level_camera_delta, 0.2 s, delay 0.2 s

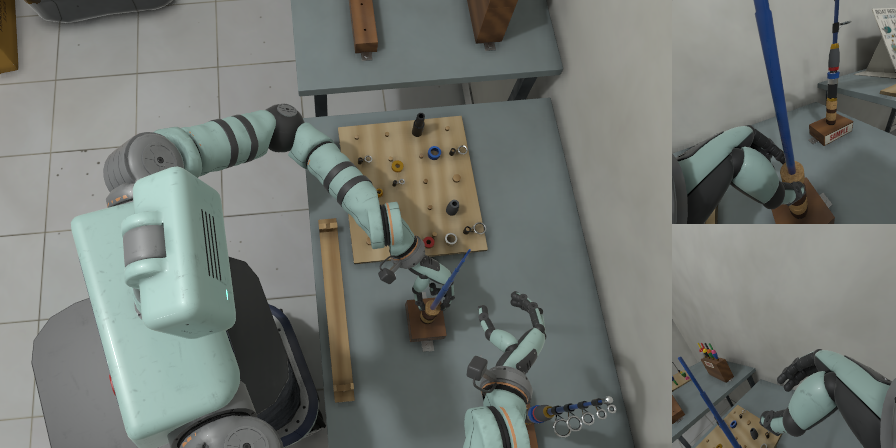R 233 895 201, -28 50 82, 95 1 32, 38, tips 13 14 104, 18 65 105, 3 65 106. L 178 1172 265, 0 82 -58, -100 0 -1, 14, tips 13 -20 104, 13 -58 105, 6 -37 57. Base. Camera 1305, 0 94 34, 100 0 0

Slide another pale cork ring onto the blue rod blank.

R500500500t500500500i500500500m500500500 L500527500500500500499t500500500m500500500 B500500500
